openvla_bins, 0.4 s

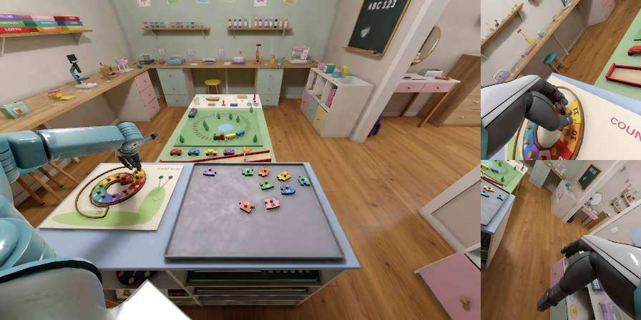R 521 225 11, 0 76 65, 49 -57 66, 96, tips 15 -12 123, 21 106 124, 4 106 125. L -452 30 688, -1 73 68, 93 25 -26, 22, tips 15 -28 125, 24 -65 126, 6 -65 126. Base. Head 29 41. Camera 530, 0 -76 -65

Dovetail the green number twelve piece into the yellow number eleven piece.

128 128 128 128 128 128 255 128 128 128 128 128 128 128 128 128 201 122 125 126 142 140 61 128 128 128 128 129 128 128 128 128 128 128 128 128 128
